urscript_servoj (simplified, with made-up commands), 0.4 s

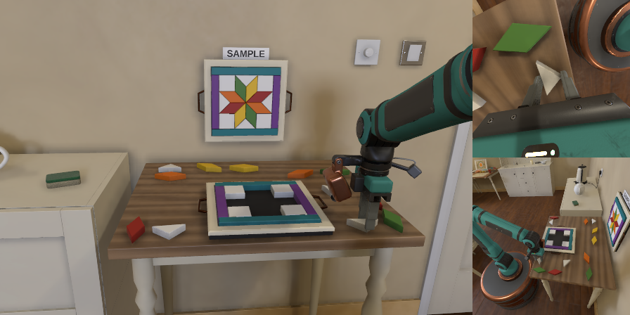R joints 26 -15 128 0 66 -92, 432 -181 25, 0 0 -100, -91 41 0, 37. Base. Camera -121 414 424, 86 -39 -31, -41 -91 1
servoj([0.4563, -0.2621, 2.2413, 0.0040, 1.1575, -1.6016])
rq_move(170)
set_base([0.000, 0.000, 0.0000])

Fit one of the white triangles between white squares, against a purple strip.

servoj([0.4546, -0.2733, 2.2124, 0.0037, 1.1998, -1.5952])
rq_move(254)
set_base([0.000, 0.000, 0.0001])
